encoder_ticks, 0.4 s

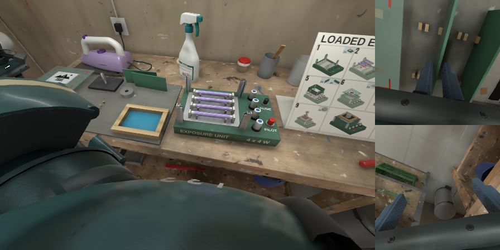R joints 103 92 -82 131 -77 106 -110, 290 -367 162, 1 -1 -100, 49 87 0, 110. L joints 87 105 -90 42 -88 89 -129, 108 809 67, 0 0 -100, -91 -40 0, 16. Torso joints 382. Base. Head 36 50. Camera 92 45 425, 52 38 -77, 59 -81 0
3223,3092,1116,3540,1175,3256,799,110,3042,3243,1026,2530,1048,3063,582,16,382,0,0,2048,2457,2618

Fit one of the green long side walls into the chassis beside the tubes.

3223,3091,1116,3540,1175,3256,800,110,3043,3241,1015,2526,1055,3056,579,0,382,0,0,2048,2455,2617
